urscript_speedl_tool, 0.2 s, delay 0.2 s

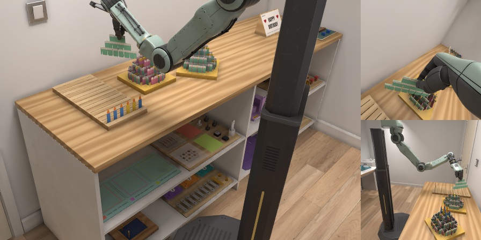R -250 659 1659, -15 97 19, 46 -10 88, 0, tips 20 50 148, 23 65 150, 8 54 76, -14 51 67. Base. Camera 914, 2 56 83, 100 -4 0

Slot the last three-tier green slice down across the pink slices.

speedl(in_tool([-0.097, 0.107, -0.044, -0.13, -0.04, 0.71]), a=5)
rq_move(254)
set_thumb([0.006, 0.000, -0.004])
set_index([0.000, 0.000, 0.000])
set_middle([0.000, 0.000, 0.000])
set_ring([0.000, 0.000, 0.000])
set_base([0.000, 0.000, 0.00])
